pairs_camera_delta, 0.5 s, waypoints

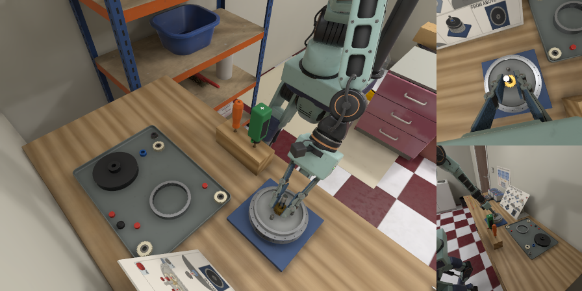R 159 147 662, -39 82 41, -70 -56 44, 25. Base. Camera 697, 2 -64 -77

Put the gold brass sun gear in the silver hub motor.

grip=+15
